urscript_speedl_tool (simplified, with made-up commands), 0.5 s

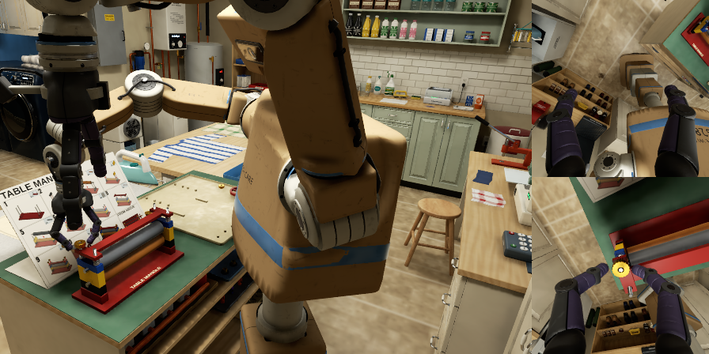R -457 544 844, 0 100 0, 75 0 66, 34, tips 0 -26 146, 0 25 147. L -215 205 439, 0 100 0, -20 0 98, 126, tips 0 75 146, 0 -74 147. Base. Camera 725, 2 38 93, 100 -4 0

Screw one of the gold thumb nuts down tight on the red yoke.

right: speedl(in_tool([-0.001, 0.000, 0.001, 0.00, 0.01, -1.99]), a=5)
right: rq_move(186)
right: set_thumb([0.000, 0.000, 0.000])
right: set_index([0.000, 0.000, 0.000])
left: speedl(in_tool([0.000, 0.000, 0.000, 0.00, 0.00, 0.00]), a=5)
left: rq_move(0)
left: set_thumb([0.000, 0.000, 0.000])
left: set_index([0.000, 0.000, 0.000])
set_base([0.000, 0.000, 0.000])
